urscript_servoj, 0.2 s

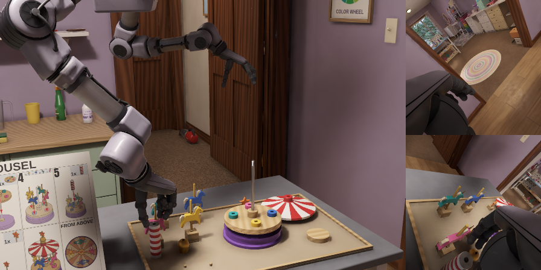R joints -59 43 106 91 -23 -86, 63 -371 110, 0 1 -100, 65 76 0, 40, tips 15 19 124, 23 73 126, 5 75 125, -11 40 66, -27 37 59. L joints -29 31 131 12 -59 25, 359 351 311, 7 0 -100, -100 -2 -7, 96, tips 15 12 123, 26 -105 124, 5 -106 125, -16 -106 122, -40 -102 103. Torso joints 736. Base. Camera 140 -1402 612, 4 96 -28, 100 -5 -2
servoj([-1.0211, 0.7553, 1.8479, 1.5862, -0.4071, -1.5026]) # right
rq_move(148) # right
set_thumb([0.015, 0.019, 0.124]) # right
set_index([0.023, 0.073, 0.126]) # right
set_middle([0.005, 0.075, 0.125]) # right
set_ring([-0.011, 0.040, 0.066]) # right
set_little([-0.027, 0.037, 0.059]) # right
servoj([-0.4977, 0.5442, 2.2894, 0.2019, -1.0367, 0.4279]) # left
rq_move(0) # left
set_thumb([0.015, 0.012, 0.123]) # left
set_index([0.026, -0.105, 0.124]) # left
set_middle([0.005, -0.106, 0.125]) # left
set_ring([-0.016, -0.106, 0.122]) # left
set_little([-0.040, -0.102, 0.103]) # left
set_torso([0.736])
set_base([0.000, 0.000, 0.0000])

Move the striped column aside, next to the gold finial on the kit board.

servoj([-0.9761, 0.7073, 1.7988, 1.5585, -0.4481, -1.5217]) # right
rq_move(170) # right
set_thumb([0.015, 0.023, 0.124]) # right
set_index([0.022, 0.067, 0.126]) # right
set_middle([0.005, 0.070, 0.125]) # right
set_ring([-0.012, 0.041, 0.066]) # right
servoj([-0.4971, 0.5429, 2.2894, 0.2022, -1.0372, 0.4266]) # left
set_base([0.000, 0.000, 0.0003])
